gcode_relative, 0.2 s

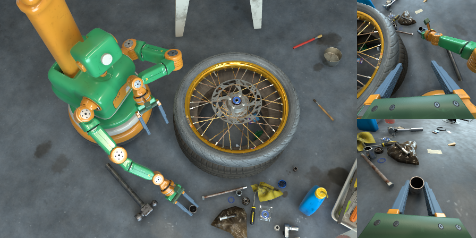R 612 -241 26, 82 -9 -56, -11 -99 0, 35. L 336 -50 282, 51 -26 -82, -44 -90 1, 80. Camera 836 -517 1822, -26 32 -91, 86 51 -6

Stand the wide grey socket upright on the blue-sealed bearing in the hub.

T1 G91 G1 X0.5 Y0.4 Z3.1 A0.1 B0.3 C0.0 S0.8
